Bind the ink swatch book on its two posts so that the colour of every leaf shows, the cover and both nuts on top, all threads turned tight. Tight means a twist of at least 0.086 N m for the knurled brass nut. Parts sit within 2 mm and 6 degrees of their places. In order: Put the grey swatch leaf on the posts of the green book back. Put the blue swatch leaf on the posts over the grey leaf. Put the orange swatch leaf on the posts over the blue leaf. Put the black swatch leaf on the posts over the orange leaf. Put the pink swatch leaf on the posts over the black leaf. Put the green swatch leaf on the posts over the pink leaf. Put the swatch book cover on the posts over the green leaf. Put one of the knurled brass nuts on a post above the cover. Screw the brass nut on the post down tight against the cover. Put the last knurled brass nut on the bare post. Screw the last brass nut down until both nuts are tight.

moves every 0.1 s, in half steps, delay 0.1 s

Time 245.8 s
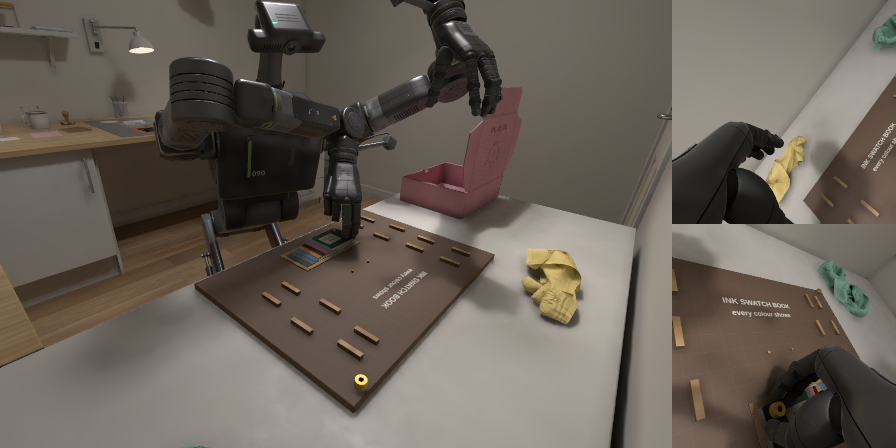C525 R512574415500600501525501403020t515528625i524563626m506564625r490540560l478541555e441508391 L555509412500600500453500588096t515512623i521394624m504394625r487393622l472396602e576499495

R497498500500384500500r500500502
R496498501499388498500l501499503e405536460
R497498500502394499500r500500502
R499498498502404499500r500500502l500500502
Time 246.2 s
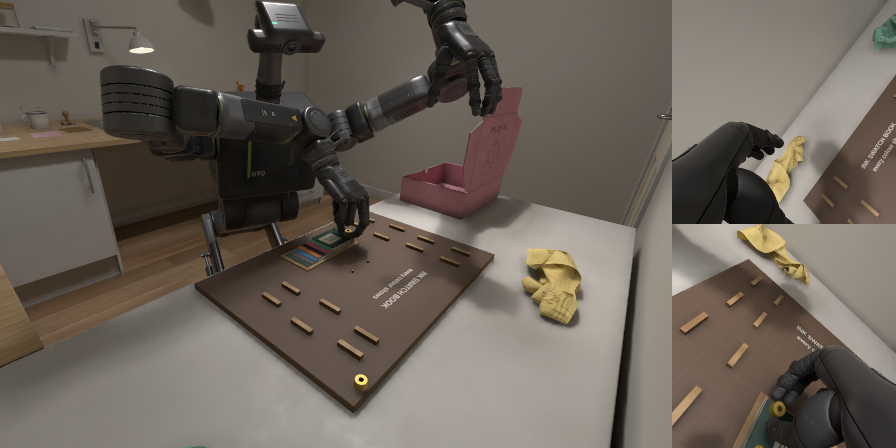C525 R511574415499600500589501454019t515530625i524563626m506564625r490540563l479539558e422514382 L555509412500600500453500588096t515512623i521394624m504394625r487393622l472396602e576498495

R499498498502412499500r500500502
R499498498502418499500r500500502
R499498498502420499500
R500498500500418500500
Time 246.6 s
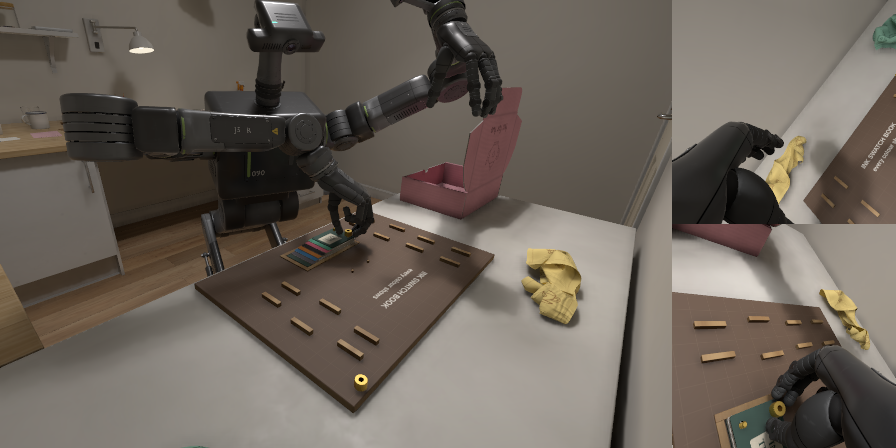C525 R511574415499600500599501516019t515530625i524563626m506564625r490540565l479539560e415523379 L555509412500600500453500588096t515512623i521394624m504394625r487393622l472396602e576499495

R500498500500416500500
R498500501500410500500
R498500501500402500500
R498498501500392500500
